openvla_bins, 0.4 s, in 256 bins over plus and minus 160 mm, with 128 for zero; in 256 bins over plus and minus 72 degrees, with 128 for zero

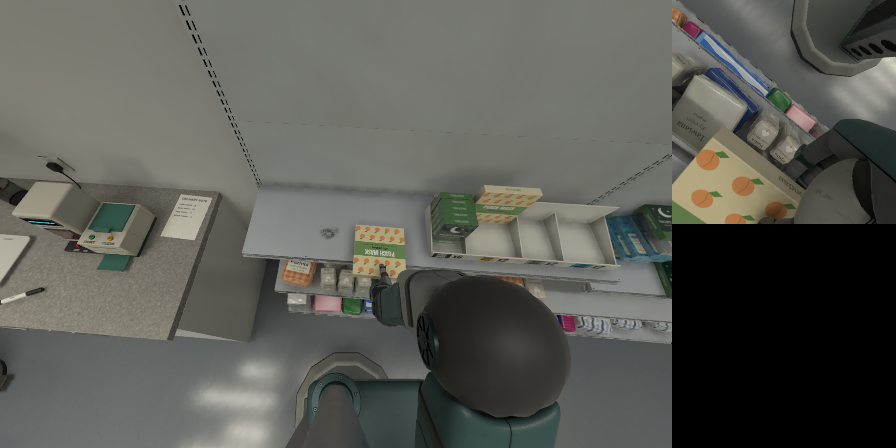R 135 144 780, 9 -61 79, -13 78 61, 21, tips 15 31 124, 21 66 126, 4 69 125. Base. Head 90 62. Camera 890, 0 -47 -88

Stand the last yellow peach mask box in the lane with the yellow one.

129 103 86 103 133 165 15 128 129 128 128 127 128 128 128 128 128 128 128 128 128
